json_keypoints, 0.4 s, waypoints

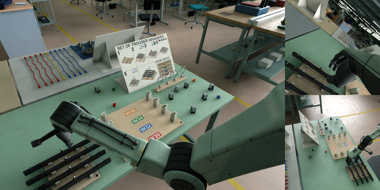R 366 576 121, 0 0 -100, 82 57 0, 26, tips 20 34 148, 31 79 150, 8 79 150, -13 49 80. Base. Camera -66 297 709, 77 -3 -63, -2 -100 2
{"arm": {"points": [366.1, 576.2, 241.3, 347.6, 562.6, 121.3, 385.2, 588.8, 121.3], "thumb": [19.5, 33.9, 148.3], "index": [30.5, 78.7, 149.7], "middle": [8.0, 78.8, 150.0], "ring": [-13.2, 48.6, 79.9]}, "base": [0.0, 0.0, 0.000]}

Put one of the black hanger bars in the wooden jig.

{"arm": {"points": [335.1, 614.8, 229.2, 317.1, 601.4, 109.1, 354.0, 628.0, 109.2], "thumb": [19.6, 34.2, 148.6], "index": [30.8, 79.1, 149.9], "middle": [7.7, 78.6, 149.6], "ring": [-13.2, 48.6, 80.4]}}
